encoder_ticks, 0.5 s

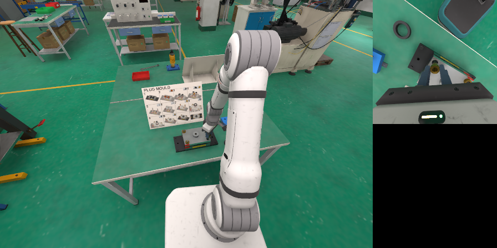R joints 5 31 126 0 23 -50, 479 -36 921, 1 0 -100, -70 71 -1, 24. Torso joints 574. Base. Camera 1 144 1601, 64 -5 -76, -8 -100 0
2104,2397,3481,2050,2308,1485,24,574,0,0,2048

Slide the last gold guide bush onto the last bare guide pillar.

2104,2440,3483,2051,2257,1484,1,574,0,0,2048
